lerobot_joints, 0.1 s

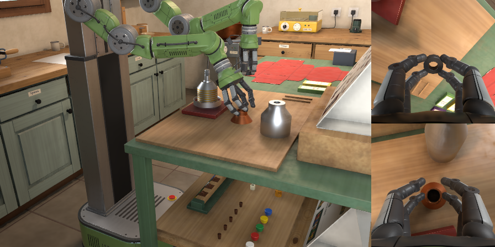R joints -26 -14 50 56 137 76 -71, 577 -50 61, 56 -10 -82, -17 -98 0, 30, tips 18 -22 147, 18 23 146, -18 26 147, -18 -26 147. L joints 2 -7 47 73 121 147 59, 491 209 127, 0 0 -100, -51 86 0, 25, tips 18 21 146, 18 -20 146, -18 -19 146, -18 19 146. Torso joints 783. Base. Camera 974 -1160 481, -46 80 -38, 87 49 -3
{"right_j1.pos": -25.9, "right_j2.pos": -14.1, "right_j3.pos": 50.2, "right_j4.pos": 56.2, "right_j5.pos": 136.8, "right_j6.pos": 76.0, "right_j7.pos": -70.8, "right_grip.pos": 23, "right_thumb_x.pos": 18.5, "right_thumb_y.pos": -22.3, "right_thumb_z.pos": 147.0, "right_index_x.pos": 18.4, "right_index_y.pos": 23.3, "right_index_z.pos": 146.4, "right_middle_x.pos": -18.4, "right_middle_y.pos": 26.3, "right_middle_z.pos": 146.9, "right_ring_x.pos": -18.4, "right_ring_y.pos": -25.5, "right_ring_z.pos": 147.2, "left_j1.pos": 1.7, "left_j2.pos": -7.4, "left_j3.pos": 47.2, "left_j4.pos": 72.5, "left_j5.pos": 120.6, "left_j6.pos": 147.2, "left_j7.pos": 59.3, "left_grip.pos": 20, "left_thumb_x.pos": 18.4, "left_thumb_y.pos": 20.9, "left_thumb_z.pos": 146.0, "left_index_x.pos": 18.4, "left_index_y.pos": -20.4, "left_index_z.pos": 146.2, "left_middle_x.pos": -18.4, "left_middle_y.pos": -18.6, "left_middle_z.pos": 146.2, "left_ring_x.pos": -18.4, "left_ring_y.pos": 18.9, "left_ring_z.pos": 145.5, "t1.pos": 783.3, "forward.pos": 0.0, "left.pos": 0.0, "turn_left.pos": 0.0}

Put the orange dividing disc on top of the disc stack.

{"right_j1.pos": -25.8, "right_j2.pos": -14.0, "right_j3.pos": 49.9, "right_j4.pos": 56.1, "right_j5.pos": 137.0, "right_j6.pos": 75.6, "right_j7.pos": -70.7, "right_grip.pos": 10, "right_thumb_x.pos": 18.5, "right_thumb_y.pos": -12.7, "right_thumb_z.pos": 143.3, "right_index_x.pos": 18.4, "right_index_y.pos": 11.1, "right_index_z.pos": 142.3, "right_middle_x.pos": -18.4, "right_middle_y.pos": 11.1, "right_middle_z.pos": 141.8, "right_ring_x.pos": -18.4, "right_ring_y.pos": -10.3, "right_ring_z.pos": 142.1, "left_j1.pos": 1.7, "left_j2.pos": -7.3, "left_j3.pos": 47.2, "left_j4.pos": 72.4, "left_j5.pos": 120.6, "left_j6.pos": 147.2, "left_j7.pos": 59.3, "left_grip.pos": 8, "left_thumb_x.pos": 18.1, "left_thumb_y.pos": 17.0, "left_thumb_z.pos": 144.9, "left_index_x.pos": 18.4, "left_index_y.pos": -15.0, "left_index_z.pos": 144.8, "left_middle_x.pos": -18.4, "left_middle_y.pos": -14.7, "left_middle_z.pos": 145.2, "left_ring_x.pos": -18.4, "left_ring_y.pos": 15.7, "left_ring_z.pos": 144.6, "t1.pos": 783.2, "forward.pos": 0.0, "left.pos": 0.0, "turn_left.pos": 0.0}
